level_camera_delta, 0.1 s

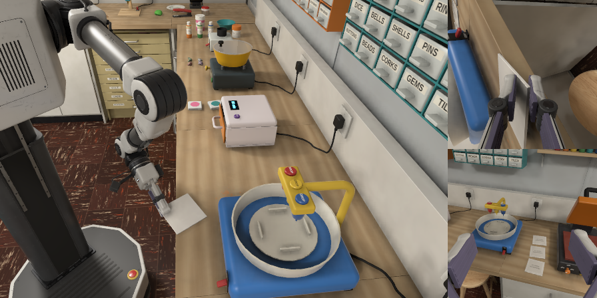R -347 238 154, 94 7 32, 33 -9 -94, 96. L -153 695 585, 52 53 -67, -33 85 42, 13. Camera 709, 2 63 78, 100 -3 0

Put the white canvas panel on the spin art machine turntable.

R501500500500500500500 L500502500502500501487
